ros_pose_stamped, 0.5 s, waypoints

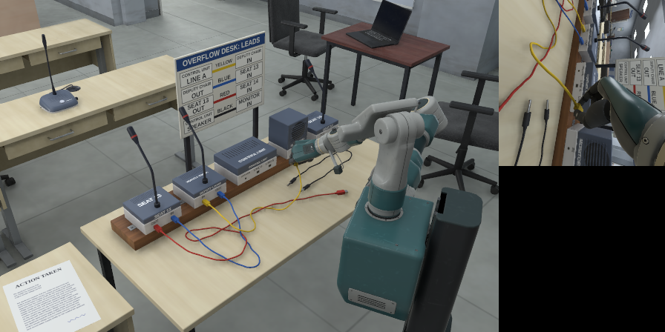R 444 -605 128, 43 -51 -75, 80 61 4, 2, tips 17 35 123, 16 60 124, 7 45 63, -10 43 56, -22 42 51. Base. Camera -28 891 1128, 34 -77 -55, -91 -41 0
pose: {position: {x: 0.4445, y: -0.6046, z: 0.1278}, orientation: {x: 0.422, y: 0.834, z: -0.140, w: 0.326}}
gripper: {position: 0.0022}
thumb: {thumb_x: 0.0169, thumb_y: 0.0351, thumb_z: 0.1235}
index: {index_x: 0.0157, index_y: 0.0601, index_z: 0.1242}
middle: {middle_x: 0.0066, middle_y: 0.0446, middle_z: 0.0630}
ring: {ring_x: -0.0102, ring_y: 0.0430, ring_z: 0.0560}
little: {little_x: -0.0219, little_y: 0.0418, little_z: 0.0511}
base: {forward: 0.0000, left: 0.0000, turn_left: 0.000}

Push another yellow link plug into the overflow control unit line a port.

pose: {position: {x: 0.4723, y: -0.5590, z: 0.1301}, orientation: {x: 0.254, y: 0.905, z: -0.089, w: 0.330}}
gripper: {position: 0.0000}
thumb: {thumb_x: 0.0185, thumb_y: 0.0562, thumb_z: 0.1154}
index: {index_x: 0.0193, index_y: 0.0391, index_z: 0.1155}
middle: {middle_x: 0.0065, middle_y: 0.0447, middle_z: 0.0639}
ring: {ring_x: -0.0105, ring_y: 0.0428, ring_z: 0.0558}
little: {little_x: -0.0215, little_y: 0.0417, little_z: 0.0517}
